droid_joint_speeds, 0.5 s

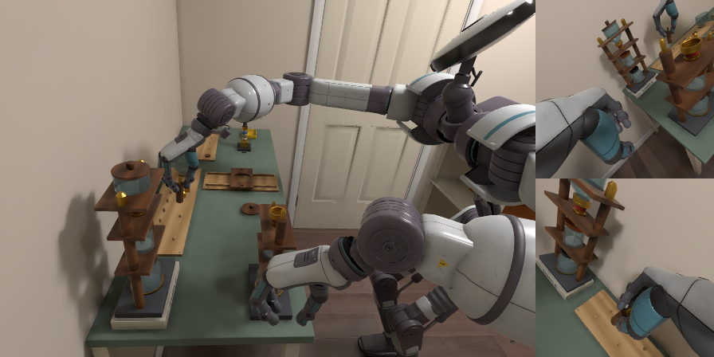R joints 120 27 -87 82 64 -63 42, 912 2 179, 1 -1 -100, 95 32 1, 12, tips 21 39 153, 34 71 155, 9 72 155. L joints 107 89 -73 116 81 -57 16, 645 469 197, 0 1 -100, -97 25 0, 28, tips 21 -34 153, 34 -81 154, 9 -82 155. Torso joints 383. Base. Camera 745 845 679, -10 -87 -49, -99 7 8

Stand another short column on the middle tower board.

[0.14, 0.02, 0.07, 0.37, 0.10, -0.18, 0.09, 1.00, 0.001, 0.002, 0.000, 0.000, 0.000, 0.000, 0.000, -0.003, -0.001, 0.00, 0.00, 0.00, 0.00, 0.00, -0.01, 0.00, 0.76, 0.000, 0.000, 0.000, 0.000, 0.000, 0.000, 0.000, 0.000, 0.000, -0.003, 0.000, 0.000, 0.000]
